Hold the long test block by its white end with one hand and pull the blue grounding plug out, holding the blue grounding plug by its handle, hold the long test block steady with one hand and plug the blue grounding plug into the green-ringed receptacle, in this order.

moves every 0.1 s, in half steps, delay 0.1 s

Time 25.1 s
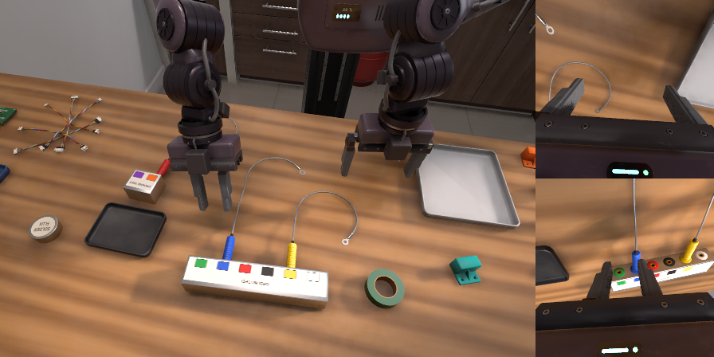C553 R481624324510588453598483489034e446534420 L554621346500600500600500499110e614540388

R513498488492500498500
hold
R502500502
hold
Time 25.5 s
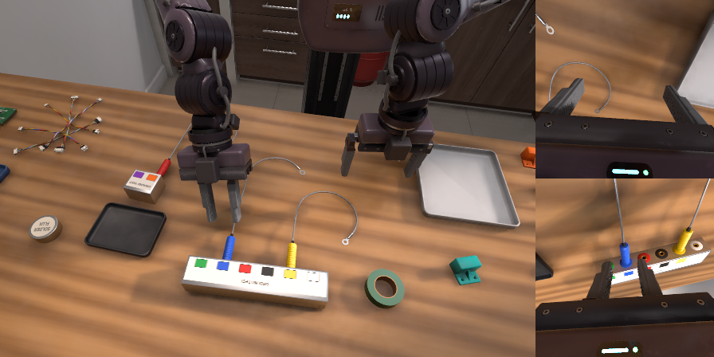C553 R483624321511585448598481489034e446535420 L554621346500600500600500499110e614539388

hold
hold
R503496505
hold
hold
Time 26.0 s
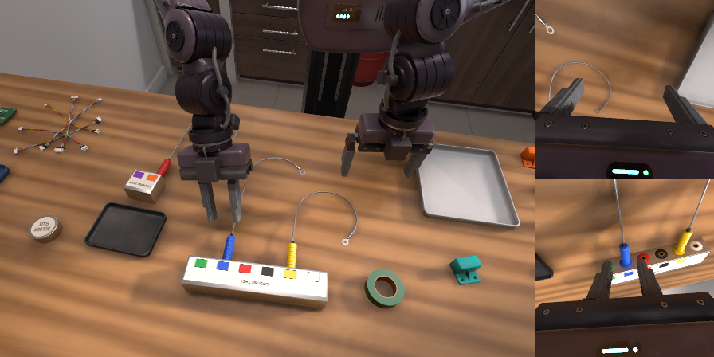C553 R484624321511585448598481489034e446535420 L554621346500600500600500499110e614540388

hold
R503504496
R504514493500500500496
R505524487
R506530481500502500492
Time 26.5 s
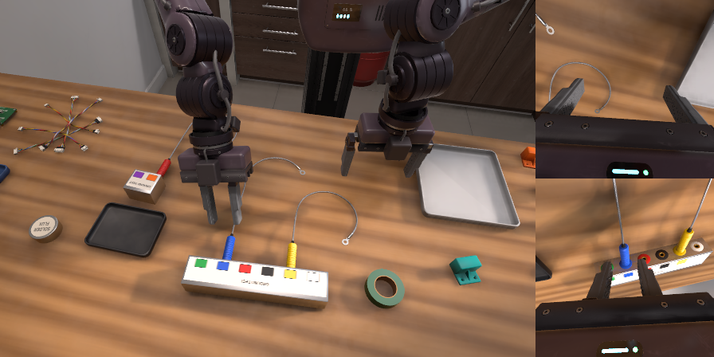C553 R484626320511585448598481489034e447536417 L554621346500600500600500499110e614540388

R504534478
R506534479
R506528483
R504520489
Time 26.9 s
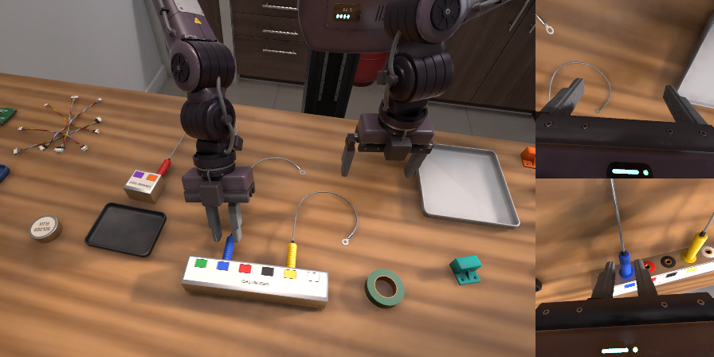C553 R485634315510585449598481488026e450539411 L554621346500600500600500499110e614540388

R503512495e501520486
R503506496e496522491
R500502500
hold
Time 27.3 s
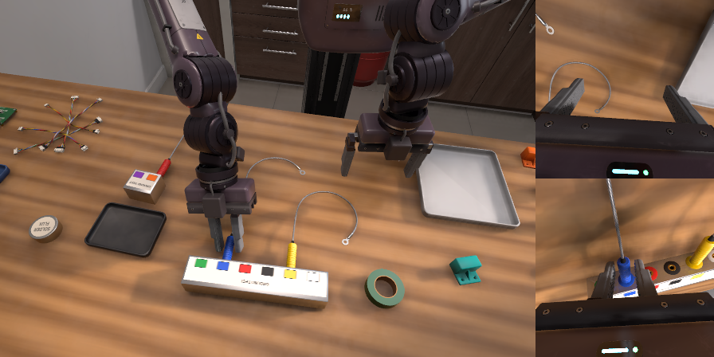C553 R485637313510585448598481488026e449542409 L554621346500600500600500499110e614540388

hold
R502498500500500500474
hold
R502498502
hold
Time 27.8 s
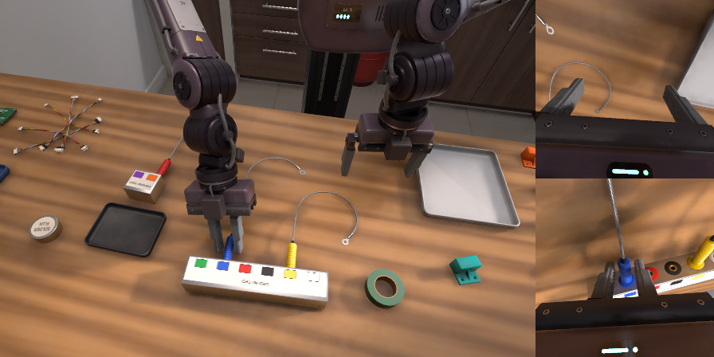C553 R485637313510585449598481488026e449542409 L554621346500600500600500499110e614540388

hold
hold
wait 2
R507496507500496500500 L500498502500502500494
R514496513500492500500 L498498500500506500489e487492503
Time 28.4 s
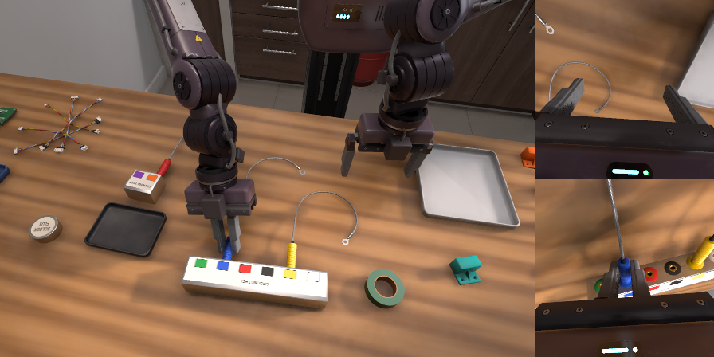C553 R485637313511585449598481489015e449542410 L554621346500600500600500499110e614540388

R524496523500486500500 L496496497500512500500e482486507
R536494534500480500500 L497494495500516502483
R546494542500472500500 L496492491498520502500
R552494543500470500500 L492492488498524500495
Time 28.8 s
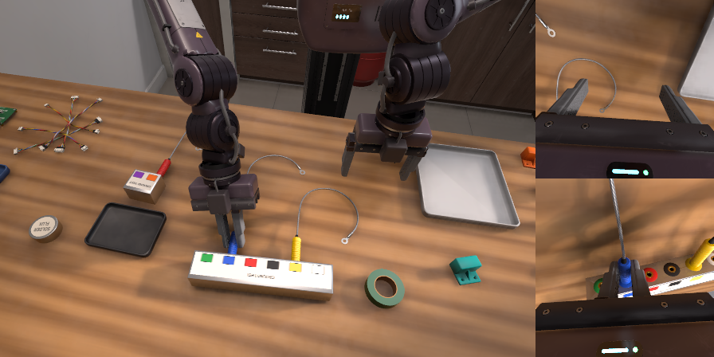C553 R490637318515585450598481498015e447541412 L552621344500600500599500489093e612537389

R555494548500468500500 L488492487500528500500e464494505
R557494551498464500500 L489492485500530500494e464494505
R553494548500466500500 L489492485500532500500e464498505
R549494541500472500500 L489492485500532500500
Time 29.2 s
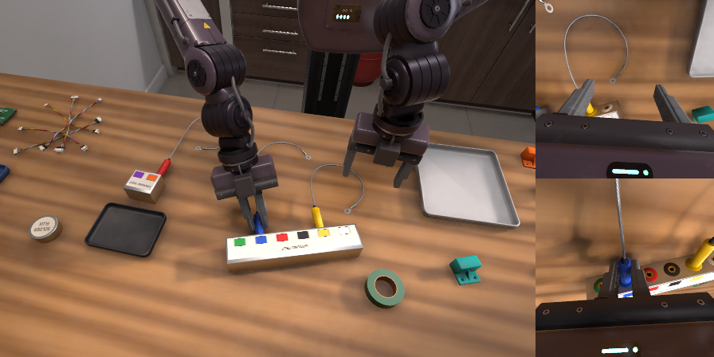C553 R501637328527585455596481523015e446540415 L550619341500600500594500467082e605535391

R540496533498478500500 L491492486500530500500
R531496527498482500500 L490492488500526500500
R523496519500488500500 L492494490498520502500
R516496513500492498500 L495496493498516502500
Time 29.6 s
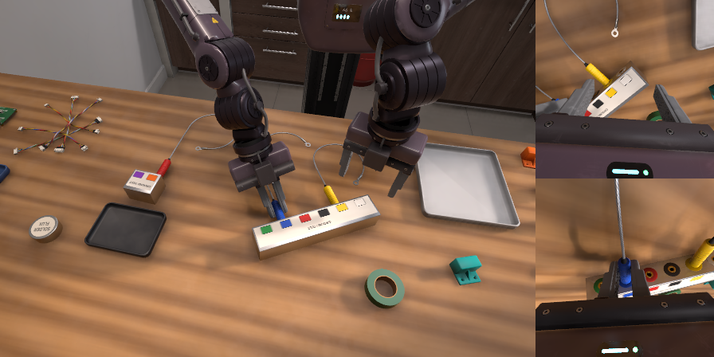C553 R509637334533585460591482537015e446539415 L547618337500600500585500448082e600535392

R509496508500494498500 L499496496500512500500
L500496500500508500500
hold
L502498502
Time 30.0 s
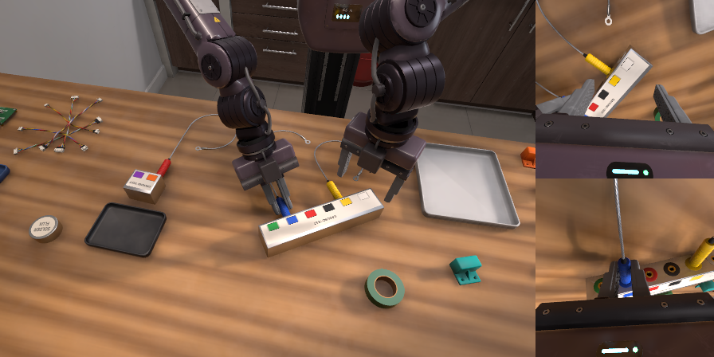C553 R510637335535585461590481539015e446540415 L546617336500600500581500441082e598535392

L502498502500500500500
hold
hold
hold
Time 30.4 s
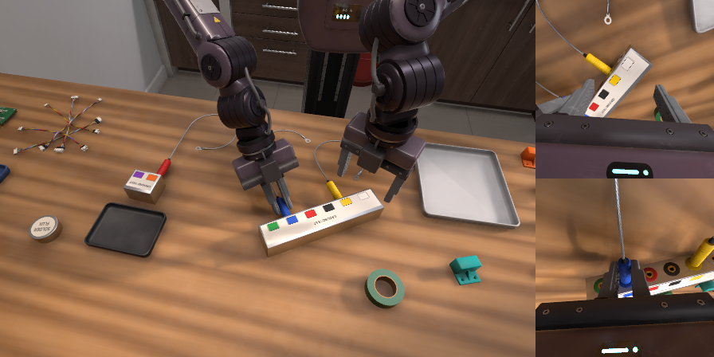C553 R510637335535585461590481539015e446540415 L546617336500600500580500441082e598535392

L503498505
L505498507
hold
hold
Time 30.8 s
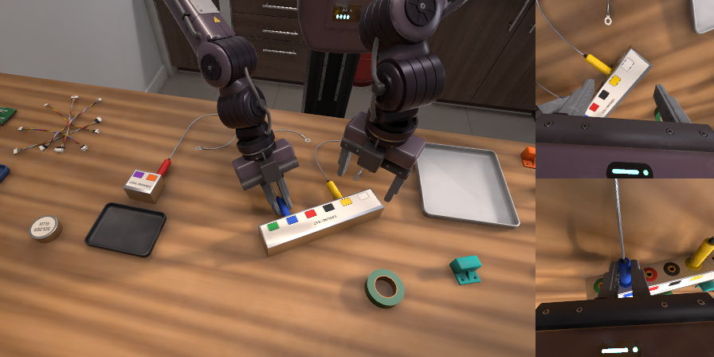C553 R510637335535585461590481539015e446540415 L546617336500600500580500441082e598535392

hold
L504506501
L504516499500502500497
L505528497500504500500
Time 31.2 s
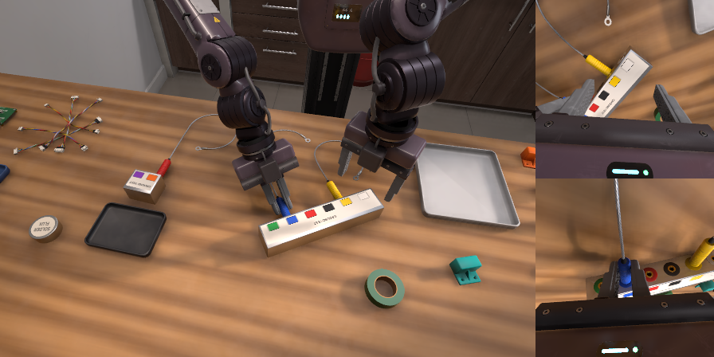C553 R510637335535585461590481539015e446540415 L546618336500600500580500440082e598536391

L502536498500504500500
L502542498
L502542498498502500500
L502536500
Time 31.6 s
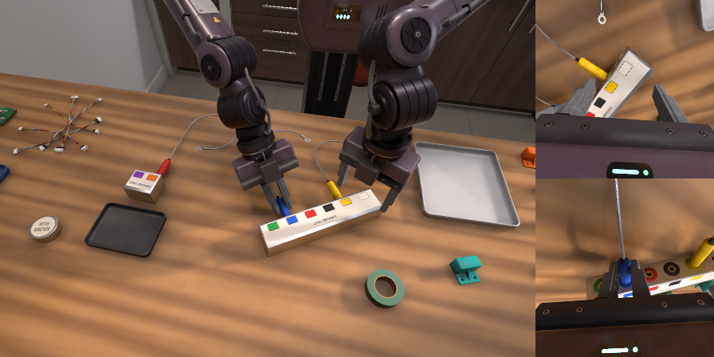C553 R510637335535585461590481539015e446540415 L546627335500600500579500439079e598541389

L504530503
L504520503
L502512502
hold
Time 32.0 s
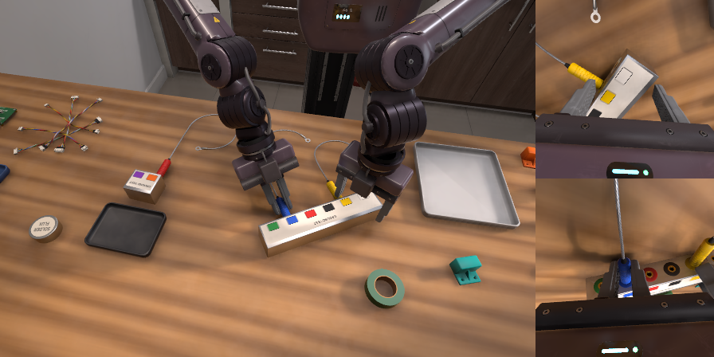C553 R510637335535585461590481539015e446540415 L547633335500600500579500438079e598543388

hold
L503498505500500502487
hold
L504498503500500500500
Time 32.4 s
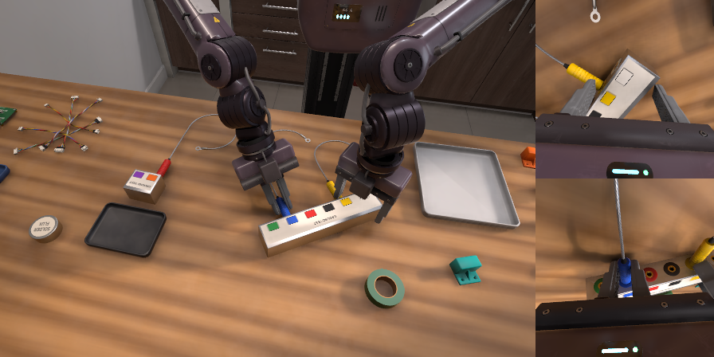C553 R510637335535585461590481539015e446540415 L547634335500600500579500438079e599543388

hold
L502498502
hold
hold
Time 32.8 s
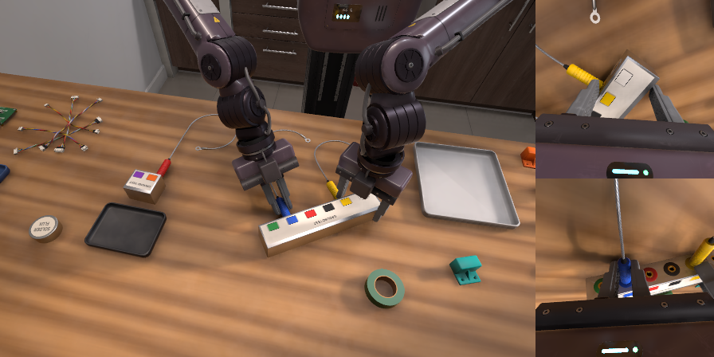C553 R510637335535585461590481539015e446540415 L547634335500600500578500438069e599543388

hold
R502496511500500500500
R499496516500504500500
R497498526502506500500
R495500534502508500500
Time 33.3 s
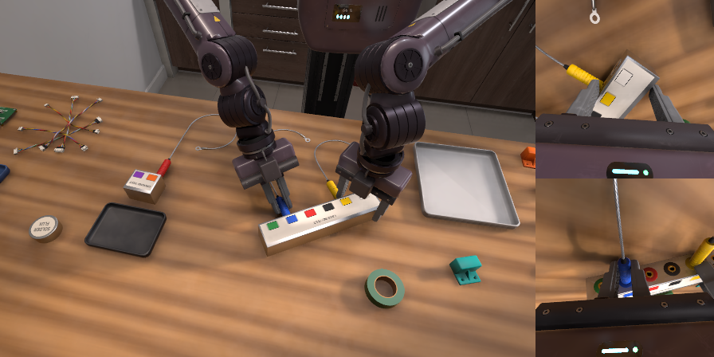C553 R510637336534585460591481536015e445540416 L546634335500600500577500436069e599543388

R497502536502510500500 L505498497
R496504538504508501500
R496504540506508501500
R495506542506506501500
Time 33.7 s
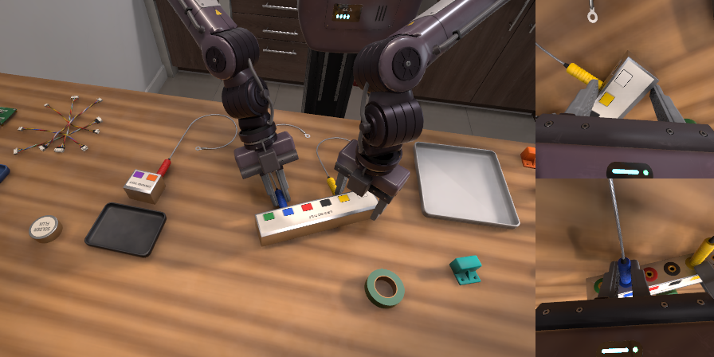C553 R509637341530585456594481528015e443540419 L546634337500600502575501433073e599543388

R496508538506504501500
R497508536507502506500 L509498486496482499504
R495508532505500517500
R494510527502496531500
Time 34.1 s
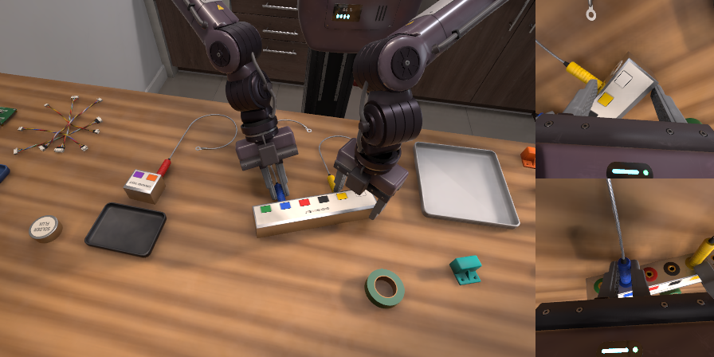C553 R509637344526585454596483522015e444538419 L545634337499600502572502431074e598543388

R493508523500496539500e549470461
R493508523501496535500
R495508524506496509500
R499508526512496480500
